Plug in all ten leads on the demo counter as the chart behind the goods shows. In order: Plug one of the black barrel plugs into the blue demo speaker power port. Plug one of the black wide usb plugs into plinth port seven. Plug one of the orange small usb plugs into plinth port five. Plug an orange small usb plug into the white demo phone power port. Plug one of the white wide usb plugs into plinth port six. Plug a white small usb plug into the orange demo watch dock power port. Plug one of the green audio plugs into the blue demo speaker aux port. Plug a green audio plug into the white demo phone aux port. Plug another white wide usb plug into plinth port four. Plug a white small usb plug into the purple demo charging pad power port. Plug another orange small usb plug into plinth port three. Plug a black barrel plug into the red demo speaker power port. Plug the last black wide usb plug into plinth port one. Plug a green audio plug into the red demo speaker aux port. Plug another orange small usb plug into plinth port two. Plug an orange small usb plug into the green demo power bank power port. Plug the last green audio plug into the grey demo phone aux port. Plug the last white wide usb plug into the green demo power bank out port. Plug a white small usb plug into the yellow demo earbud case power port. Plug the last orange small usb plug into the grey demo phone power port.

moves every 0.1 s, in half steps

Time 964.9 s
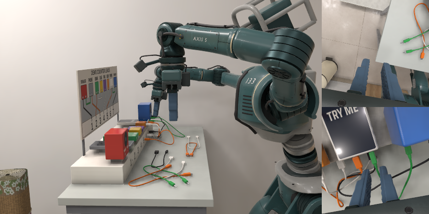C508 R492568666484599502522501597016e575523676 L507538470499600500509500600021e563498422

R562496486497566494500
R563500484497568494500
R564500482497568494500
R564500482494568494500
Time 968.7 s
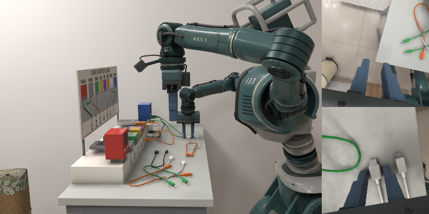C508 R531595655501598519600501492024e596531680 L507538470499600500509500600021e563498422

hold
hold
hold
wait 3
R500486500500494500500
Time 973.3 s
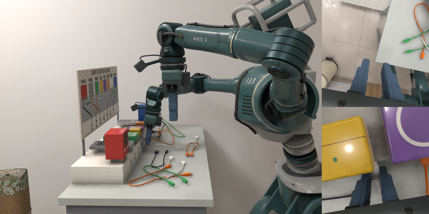C508 R482588606481598501509501600016e545530659 L507538470499600500509500600021e563498422

R488500500
R488500500
R486500501
R483500502
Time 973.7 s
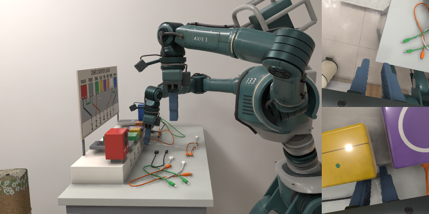C508 R481588606482598501509501600016e544530658 L507538470499600500509500600021e563498422

R481500501
R480500503
R480500503
R497502501500500500500
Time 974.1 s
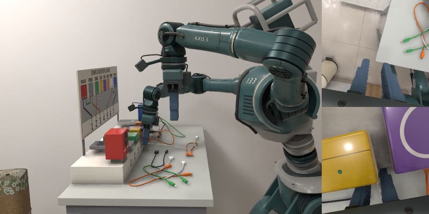C508 R480588606483599501509501600016e543530657 L507537470499600500509500600021e563498422

R497502501500502504500
hold
hold
R497500501500500500500
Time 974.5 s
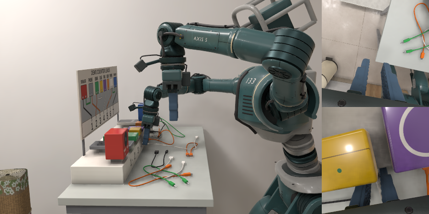C508 R480588606481598501509501600016e544531658 L507538470499600500509500600021e563498422

hold
hold
R497500501501500503500
R500500500
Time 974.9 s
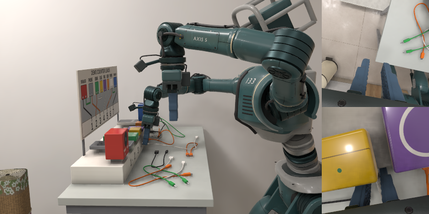C508 R480588606481598501509501600016e544531658 L507538470499600500509500600021e563498422

R502500501
hold
hold
R502500501500500500515
R502500501500500500511
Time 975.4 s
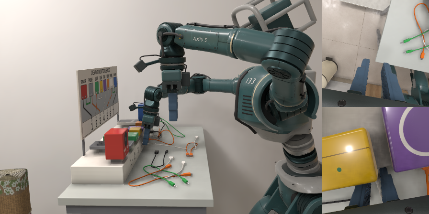C508 R480588606481598501509501600021e544531658 L507538470499600500509500600021e563498422

hold
hold
R500498500
R503490499
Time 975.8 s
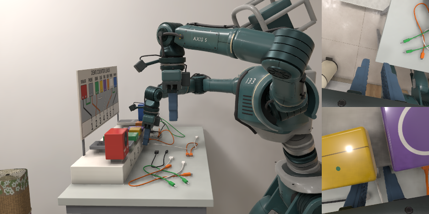C508 R481588606481598501509501600027e544531658 L507538470499600500509500600021e563498422

R504476500
R507458499500502500500
R514444503500508500500
R534440521499524497500
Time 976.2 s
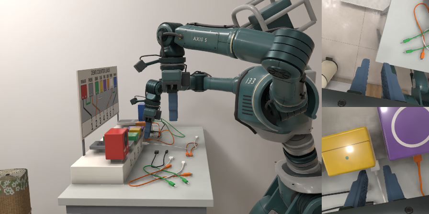C508 R483580606480598501512501599027e546527659 L507538470499600500509500600021e563498422

R552448542498538495500
R566470559498548495500
R576490569499556493500e566492547
R580498571497558494500
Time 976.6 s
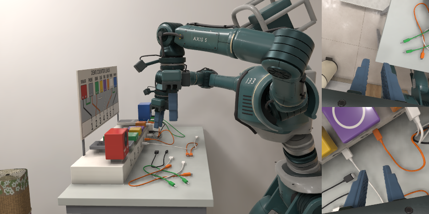C508 R497572618485599506545501589027e557524668 L507538470499600500509500600021e563498422

R580500571497558494500
R580500571497558494500
R580502571495560493500
R580502571494560494500
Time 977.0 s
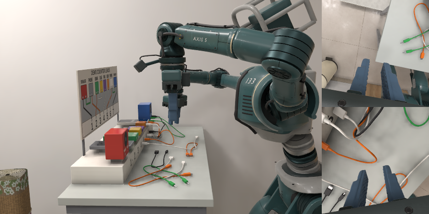C508 R514572633493599507580501561027e576526676 L507538470499600500509500600021e563498422

R580502571496558495500
R580500571495558497500
R576500566495556497500
R568500560495550497500
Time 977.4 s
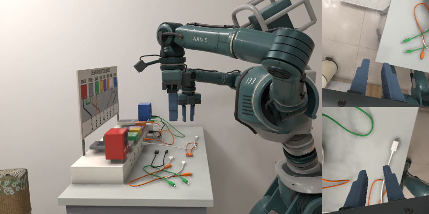C508 R532573648497600505598502521027e599530680 L507538470499600500509500600021e563498422

R557500549496542498500
R539500533496528498500
R523500520498516499500
hold
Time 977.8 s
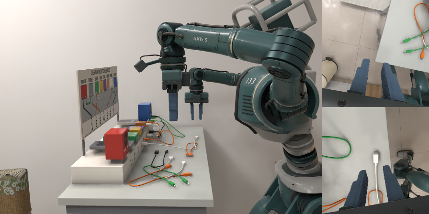C508 R541573656499600502600501498027e611532679 L507538470499600500509500600021e563498422

hold
hold
hold
hold
R500502500
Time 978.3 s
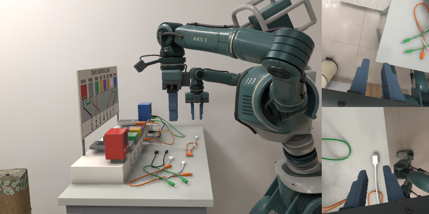C508 R541573656499600503600501497027e611532679 L507538470499600500509500600021e563498422

hold
hold
R498514499504506500496
R497530496510514499500
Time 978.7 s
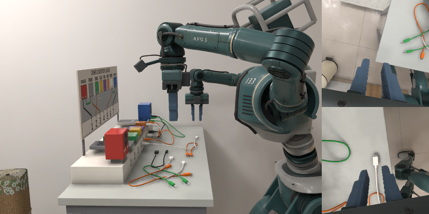C508 R541575656499600505600501494023e611531679 L507538470499600500509500600021e563498422

R498546492514520499500
R496556491517522498500
R498560492517520498500
R498558495513516498500
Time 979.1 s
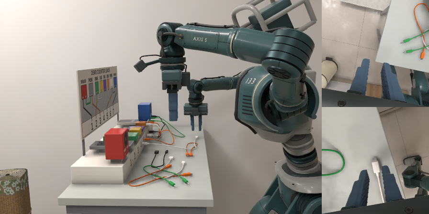C508 R541587654503598517598500478023e606531679 L507538470499600500509500600021e563498422

R499548497507510499500
R498536499
R500524500
R500514500
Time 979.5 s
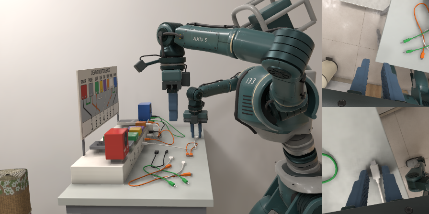C508 R540594654504598519597501476023e603532680 L507538470499600500509500600021e563498422

R500508500
hold
hold
R500500500500500500477
hold
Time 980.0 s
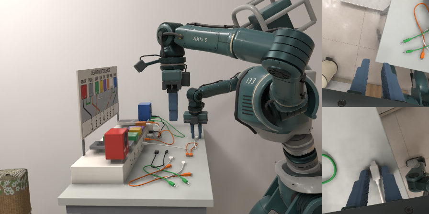C508 R540595654504598519597501476018e603532680 L507538470499600500509500600021e563498422

hold
hold
hold
hold
R500484500500496500500
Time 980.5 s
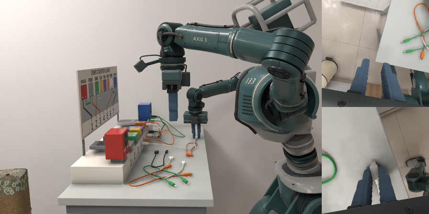C508 R540595654504598519597501476012e603532680 L507538470499600500509500600021e563498422

R498466499500490500500
R495442497500478500500
R488422493501466498500
R472424485501456498500
